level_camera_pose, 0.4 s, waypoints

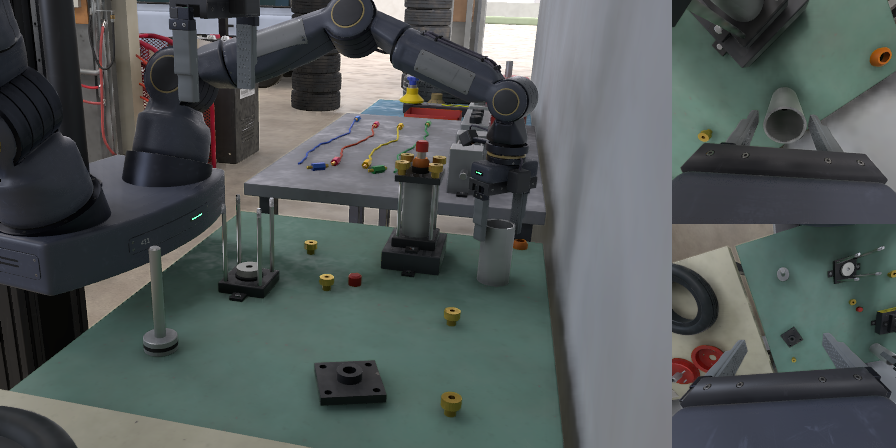R -130 102 772, 0 100 0, 39 0 92, 110. L 288 379 1086, 0 100 0, 86 0 51, 72. Base. Camera 473, 1 33 95, 100 -3 0
R468526443500600500539500592110 L572595521500600500586500551072 B500500500

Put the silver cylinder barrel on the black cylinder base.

L572595521500600500586500551032
